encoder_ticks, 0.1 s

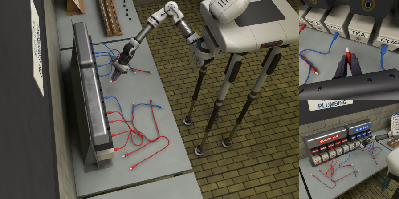R joints 68 122 -113 110 -59 19 -7, 815 -80 131, 57 33 -75, 52 -85 2, 12. Torso joints 663. Base. Camera 936 1148 1640, -17 -55 -82, -97 25 3
2819,3434,760,3294,1372,2265,1967,12,663,0,0,2048

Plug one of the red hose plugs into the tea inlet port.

2776,3467,719,3316,1121,2231,2316,0,663,0,0,2048
